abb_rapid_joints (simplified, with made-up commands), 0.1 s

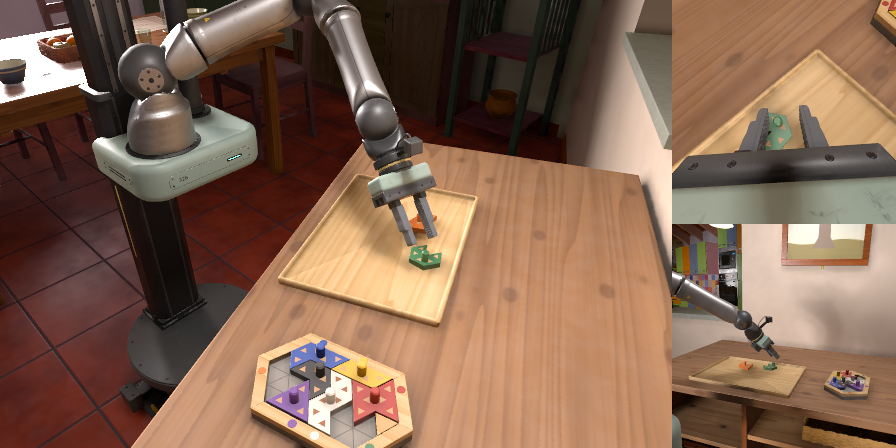R joints 113 -66 115 107 98 21 145, 652 142 75, 65 -19 -74, -28 -96 0, 36. Torso joints 480. Base. Camera 1028 -481 593, -56 60 -57, 73 68 0
MoveAbsJ [113.5,-66.4,115.4,106.6,98.0,21.1,145.3], v10, fine, tool0;
g_MoveTo 35.7;
Set_torso [479.5];
Set_base [0.0,0.0,0.0];

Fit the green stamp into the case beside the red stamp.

MoveAbsJ [112.2,-67.1,116.1,106.4,97.1,20.2,147.7], v150, fine, tool0;
Set_base [0.0,0.1,0.0];
